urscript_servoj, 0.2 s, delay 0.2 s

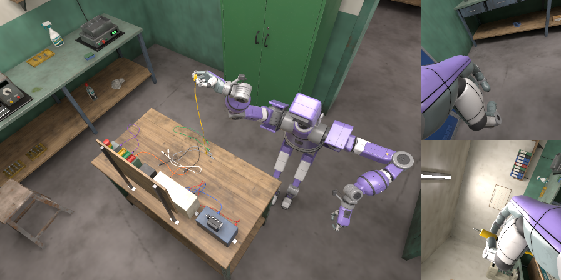R joints 154 31 -54 62 -19 -90 126, 482 -426 1711, 81 -47 34, -50 -87 0, 0, tips 18 36 105, 19 56 107, 6 45 62, -10 43 56. L joints 86 97 -75 132 48 -51 82, 423 350 943, 10 -22 -97, -91 -42 0, 11, tips 17 -28 106, 18 -66 108, 7 -43 74, -10 -40 66. Torso joints 425. Base. Camera 1114 121 2427, -46 -36 -81, -53 84 -8
servoj([2.6905, 0.5344, -0.9440, 1.0806, -0.3285, -1.5633, 2.2040]) # right
rq_move(255) # right
set_thumb([0.018, 0.036, 0.105]) # right
set_index([0.019, 0.056, 0.107]) # right
set_middle([0.006, 0.045, 0.062]) # right
set_ring([-0.010, 0.043, 0.056]) # right
servoj([1.4980, 1.6963, -1.3085, 2.3101, 0.8368, -0.8900, 1.4367]) # left
rq_move(225) # left
set_thumb([0.017, -0.028, 0.106]) # left
set_index([0.018, -0.066, 0.108]) # left
set_middle([0.007, -0.043, 0.074]) # left
set_ring([-0.010, -0.040, 0.066]) # left
set_torso([0.425])
set_base([0.000, 0.000, 0.0000])

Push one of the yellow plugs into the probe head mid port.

servoj([2.6913, 0.5437, -0.9406, 1.0876, -0.3262, -1.5642, 2.2008]) # right
rq_move(254) # right
set_thumb([0.021, 0.053, 0.096]) # right
set_index([0.023, 0.038, 0.093]) # right
set_middle([0.006, 0.045, 0.063]) # right
servoj([1.4996, 1.6988, -1.3070, 2.3215, 0.8329, -0.8974, 1.4437]) # left
set_thumb([0.017, -0.028, 0.107]) # left
set_middle([0.007, -0.044, 0.073]) # left
set_base([0.027, 0.054, 0.1110])
